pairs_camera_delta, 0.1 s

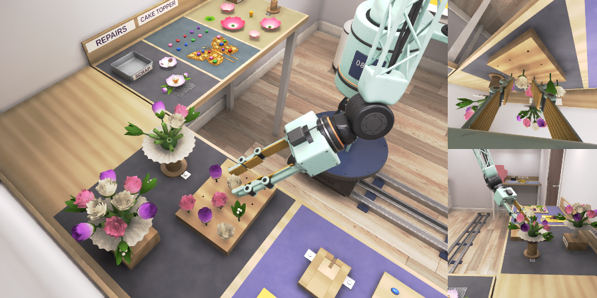R 44 79 830, -80 45 38, 13 77 -63, 53. Camera 778, -1 -64 -77

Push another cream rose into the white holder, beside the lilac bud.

position x=-6 y=+4 z=+3 rotation rx=-0.3 ry=-0.5 rz=-0.1 grip=-36
